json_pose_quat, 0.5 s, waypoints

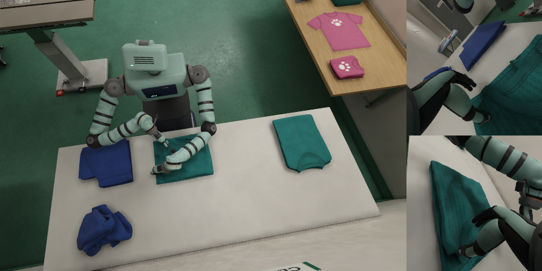R 368 -41 72, 0 0 -100, 81 58 0, 56, tips 13 5 104, 17 73 105, 3 73 106. L 540 -73 63, 0 0 -100, -2 100 0, 60, tips 13 -3 104, 18 -76 105, 3 -75 105. Base. Camera 798 127 1147, -37 7 -93, 18 98 0
{"right": {"position": [0.368, -0.041, 0.072], "rotation": [0.000, -0.458, -0.889, 0.002], "gripper": 0.056, "thumb": [0.013, 0.005, 0.104], "index": [0.017, 0.073, 0.105], "middle": [0.003, 0.073, 0.106]}, "left": {"position": [0.540, -0.073, 0.063], "rotation": [0.000, -0.010, 1.000, 0.000], "gripper": 0.060, "thumb": [0.013, -0.003, 0.104], "index": [0.018, -0.076, 0.105], "middle": [0.003, -0.075, 0.105]}, "base": [0.000, 0.000, 0.000]}

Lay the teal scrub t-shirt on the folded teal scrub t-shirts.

{"right": {"position": [0.366, -0.035, 0.034], "rotation": [-0.001, -0.608, -0.794, -0.001], "thumb": [0.013, 0.005, 0.105], "index": [0.017, 0.074, 0.105], "middle": [0.003, 0.074, 0.106]}, "left": {"position": [0.540, -0.070, 0.031], "rotation": [0.000, 0.002, 1.000, 0.000], "index": [0.017, -0.076, 0.105], "middle": [0.003, -0.076, 0.105]}}
